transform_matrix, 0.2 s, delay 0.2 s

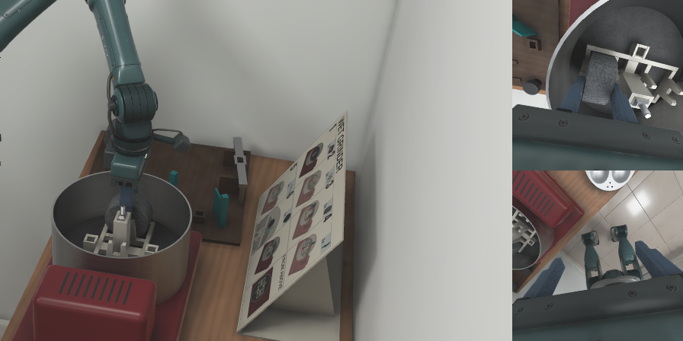R 347 20 1169, 0 -1 -100, 0 -100 1, 110. L 351 369 961, -1 0 -100, 50 -86 0, 39. Base. Camera 1137 -524 1907, -42 70 -58, 80 58 12
right matrix: 1.000 0.000 0.000 0.347 0.000 -1.000 -0.012 0.020 0.000 0.012 -1.000 1.169; gripper: 0.110
left matrix: 0.864 0.503 -0.009 0.351 0.503 -0.864 -0.001 0.369 -0.008 -0.004 -1.000 0.961; gripper: 0.039
base: 0.000 0.000 0.000

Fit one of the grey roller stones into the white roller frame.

left matrix: 0.864 0.503 -0.008 0.351 0.503 -0.864 0.000 0.369 -0.007 -0.004 -1.000 0.955; gripper: 0.030
